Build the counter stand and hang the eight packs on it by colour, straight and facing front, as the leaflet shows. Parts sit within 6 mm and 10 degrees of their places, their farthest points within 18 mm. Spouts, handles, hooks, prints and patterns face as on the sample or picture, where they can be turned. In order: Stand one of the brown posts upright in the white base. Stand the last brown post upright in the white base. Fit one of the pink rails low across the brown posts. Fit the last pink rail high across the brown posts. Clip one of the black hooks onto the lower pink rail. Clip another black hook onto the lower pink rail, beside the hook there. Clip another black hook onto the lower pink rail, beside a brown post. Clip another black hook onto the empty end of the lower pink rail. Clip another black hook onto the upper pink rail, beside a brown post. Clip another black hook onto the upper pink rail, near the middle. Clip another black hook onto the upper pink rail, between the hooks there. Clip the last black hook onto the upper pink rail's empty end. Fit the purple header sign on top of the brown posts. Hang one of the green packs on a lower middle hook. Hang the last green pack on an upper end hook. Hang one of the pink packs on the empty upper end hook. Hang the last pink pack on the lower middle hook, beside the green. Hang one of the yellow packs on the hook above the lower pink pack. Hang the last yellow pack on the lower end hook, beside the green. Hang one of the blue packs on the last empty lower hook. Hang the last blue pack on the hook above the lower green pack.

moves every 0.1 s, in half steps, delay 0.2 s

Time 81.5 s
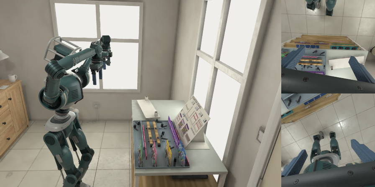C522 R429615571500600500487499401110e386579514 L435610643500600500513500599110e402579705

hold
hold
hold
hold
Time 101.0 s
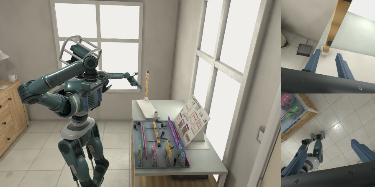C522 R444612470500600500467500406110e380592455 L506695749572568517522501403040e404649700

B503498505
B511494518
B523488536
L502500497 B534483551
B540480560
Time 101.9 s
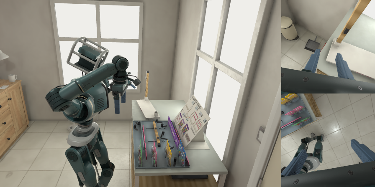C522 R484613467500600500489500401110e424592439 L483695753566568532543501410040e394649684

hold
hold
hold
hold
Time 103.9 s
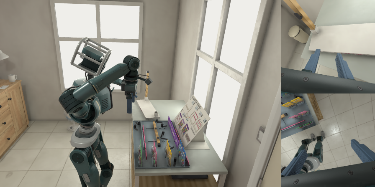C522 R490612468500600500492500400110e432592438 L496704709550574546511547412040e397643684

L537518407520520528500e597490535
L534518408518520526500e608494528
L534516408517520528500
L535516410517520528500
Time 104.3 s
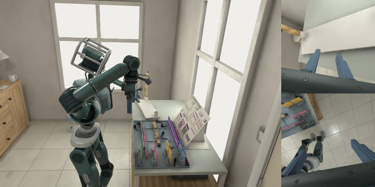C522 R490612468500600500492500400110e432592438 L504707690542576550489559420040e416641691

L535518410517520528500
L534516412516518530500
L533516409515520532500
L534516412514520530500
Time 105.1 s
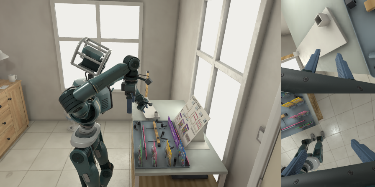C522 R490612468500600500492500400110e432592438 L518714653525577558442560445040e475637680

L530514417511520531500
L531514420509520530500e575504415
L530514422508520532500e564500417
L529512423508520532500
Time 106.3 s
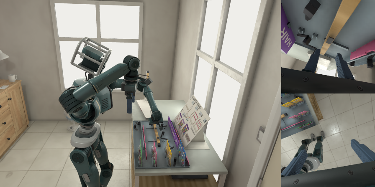C522 R490612468500600500492500400110e432592438 L536722606499574567401509489040e508645629

L508502481501506510500
L503502492499502504500
hold
hold
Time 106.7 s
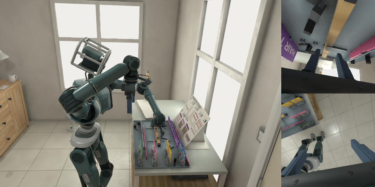C522 R490612468500600500492500400110e432592438 L538723601496574567400499494040e509647622

hold
L501504506
L501510510
L499518516
L498522521
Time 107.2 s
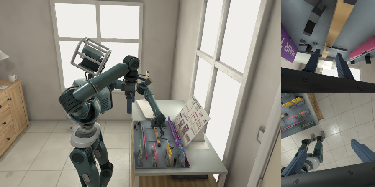C522 R490612468500600500492500400110e432592438 L538723602496574567400499494040e508647623

L500524522
L500524522
L498524521
L498524521
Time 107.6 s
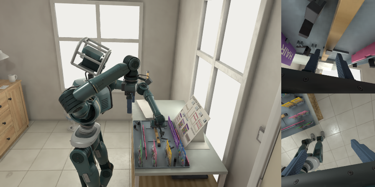C522 R490612468500600500492500400110e432592438 L538728606496574567400499494040e508649625

L498522521
L500518519
L500512512
L498508506
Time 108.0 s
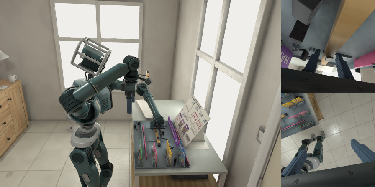C522 R490612468500600500492500400110e432592438 L537733610496574567400499494040e507651628

hold
hold
L500500500500500500460
hold
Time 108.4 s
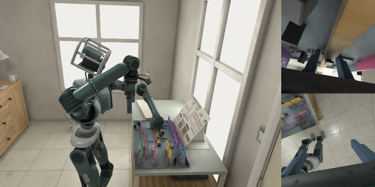C522 R490612468500600500492500400110e432592438 L537734612496574567400499494040e507652628

hold
hold
hold
hold
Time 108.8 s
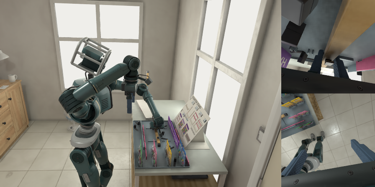C522 R490612468500600500492500400110e432592438 L537734612496574567400499494020e507652628

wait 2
L500492500
L500482500
L500466500499500497500
L497456501499498494500
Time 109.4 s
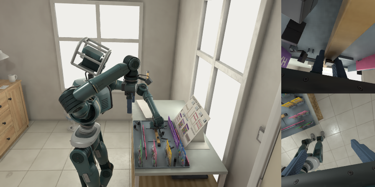C522 R490612468500600500492500400110e432592438 L537733612496574567400499494020e507651629

L494452501499494487500
L489458505496488481500
L487466506493486474500
L486474507494484470500
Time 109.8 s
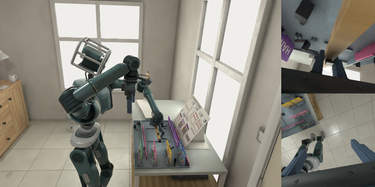C522 R490612468500600500492500400110e432592438 L536723612500575566401508490020e507645634

L485478509493482467500
L486478510491482466500
L488480514490482467500
L491480518489482469500
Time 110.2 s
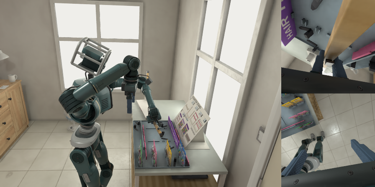C522 R490612468500600500492500400110e432592438 L533718614510578562408531477020e505641642

L493480522488482468500
L495480523488482468500
L496480524486480470500
L497480527485480471500
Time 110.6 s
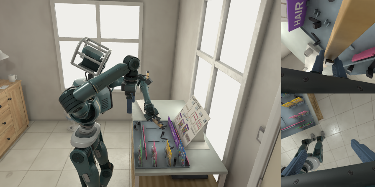C522 R490612468500600500492500400110e432592438 L531714618521579557421548462020e501638652

L497480529485482471500
L499480531484482470500
L502480533484482470500
L503480535483482472500
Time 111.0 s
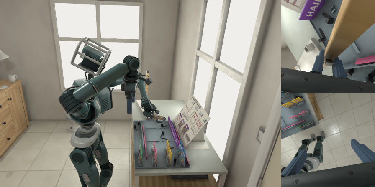C522 R490612468500600500492500400110e432592438 L530710624531580551439558446020e494637662

L503482535482482474500
L504480538480482472500
L505480539480482472500
L507480540479482474500
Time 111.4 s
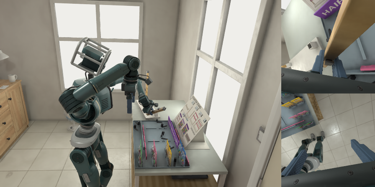C522 R490612468500600500492500400110e432592438 L531706631541579545460560431020e484636673

L508482543479482474500
L509482544476482475500
L510482547476482475500
L511482548475482476500
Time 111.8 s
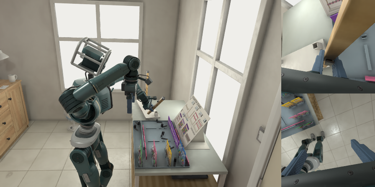C522 R490612468500600500492500400110e432592438 L533702640550577538481553417020e471637683

L513482549475484476500
L515482550474484478500
L515484553472484477500
L519484555471484479500
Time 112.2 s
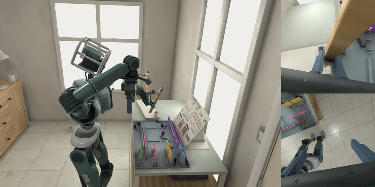C522 R490612468500600500492500400110e432592438 L535698651559575531500538407020e456637689

L522484558471484479500
L523486556472484481500
L521488552473486482500
L518488545477490485500
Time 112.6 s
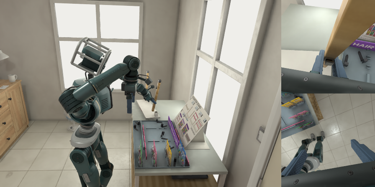C522 R490612468500600500492500400110e432592438 L540695663567571523516516403020e444637692

L512492532484492487500
L507496519493494493500
L502498508497498498500
hold
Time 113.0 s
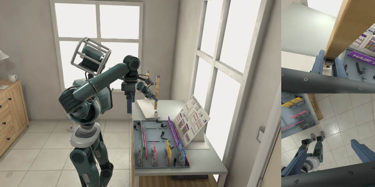C522 R490612469500600500492500400110e432592438 L543693670572567518523502403020e439637693

hold
hold
L503502492
L505504484
L509510479
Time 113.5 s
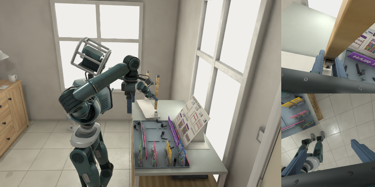C522 R490612468500600500492500400110e432592438 L543693670572567518523501403020e439637693

L509514479501500498500
L505518484
L501520491
L499522497
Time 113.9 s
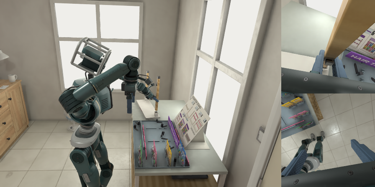C522 R490612468500600500492500400110e432592438 L544696666572567518523502403020e443637692

L500524500
L500526500
L501532503
L501540503
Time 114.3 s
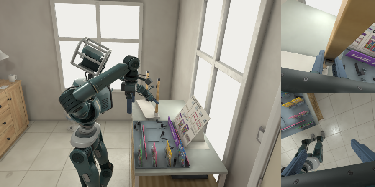C522 R490612468500600500492500400110e432592438 L545700665573567518523501403020e445637692

L501544503
L501544503
L499542502
L499536502
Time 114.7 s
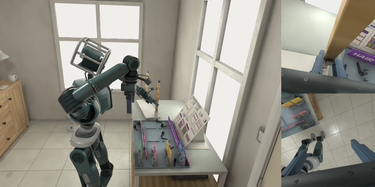C522 R490612468500600500492500400110e432592438 L545705665573566518523501403020e447638692

L499530502
hold
hold
L498514503
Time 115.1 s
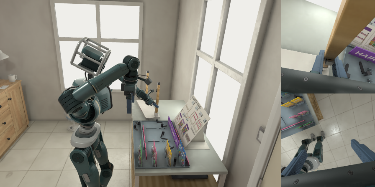C522 R490612468500600500492500400110e432592438 L545709665574565518523502403020e448639691

L498508503
L499502502
L499498502
L499496502
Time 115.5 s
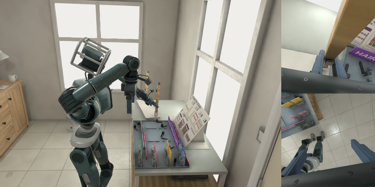C522 R490613468500600500492500400110e432592438 L545709665573566518523501403020e448639691

hold
hold
L499502502
L499510502
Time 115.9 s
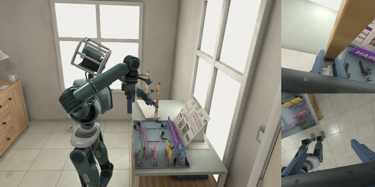C522 R490612468500600500492500400110e432592438 L545709665572567518523501403020e448639692

L499524502
L499536502
L499546502
L498548503498500506500
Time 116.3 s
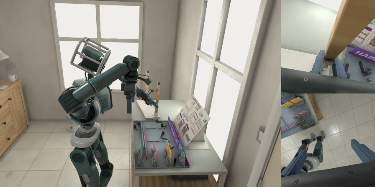C522 R490612468500600500492500400110e432592438 L545709665574565518523501403020e449639691

L496538502e507512497
L496528502e503514495
L496514502
L497504501499500504500
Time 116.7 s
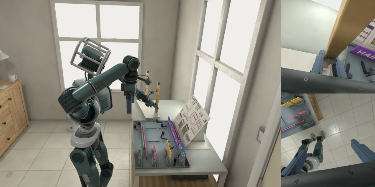C522 R490613468500600500492500400110e432592438 L545713666574565518523501403020e449641691

L497494501
L497486501
hold
L500490500
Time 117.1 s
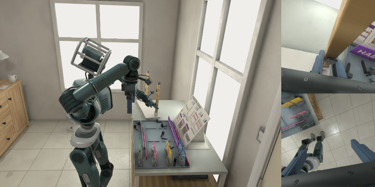C522 R490612469500600500492500400110e432592438 L545712666572567518523501403020e448640691

hold
hold
hold
L498502499
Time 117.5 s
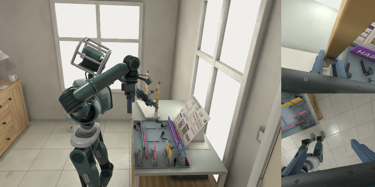C522 R490612469500600500492500400110e432592438 L545711666572567518523501403020e448640691

L498508499
L498518499
L498522499
L498524499
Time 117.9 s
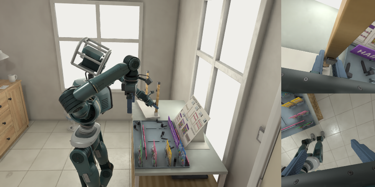C522 R490612468500600500492500400110e432592438 L545713666572567518523501403020e449640691

L499528502e502516497
L499532502e498524496
L498536499e498532496
L498538499e495536497
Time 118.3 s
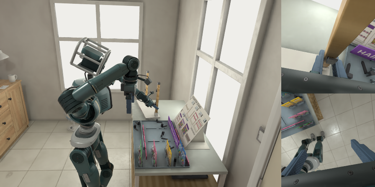C522 R490612468500600500492500400110e432592438 L545713666574565518523501403020e449642691

L497540501e491542496
L498542499e486554493
L494542501e482558491
L492538504e483542493
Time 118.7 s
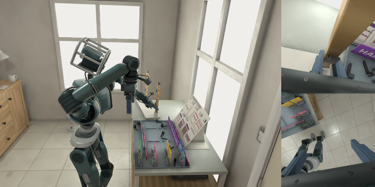C522 R490612468500600500492500400110e432592438 L545716665574565518523502403020e446650691

hold
L495526504498498506500
L496514502
L496500502
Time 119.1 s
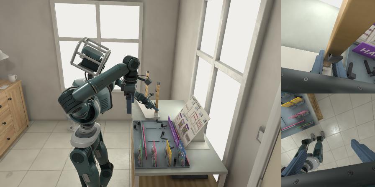C522 R490613468500600500492500400110e432592438 L545717665574565518522501403020e444654690

L496486502
L496478502
L497476501
L497486501
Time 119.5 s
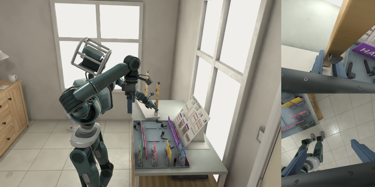C522 R490612469500600500492500400110e432592438 L545715666572567517523500403020e444651691

hold
hold
hold
L498496496
L497496493502500501500
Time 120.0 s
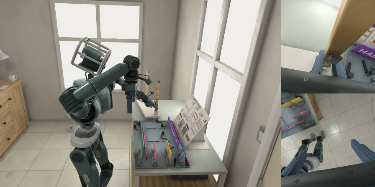C522 R490612469500600500492500400110e432592438 L545714666572567517523500403020e444650691

L497496493
hold
L498496499
L499496502
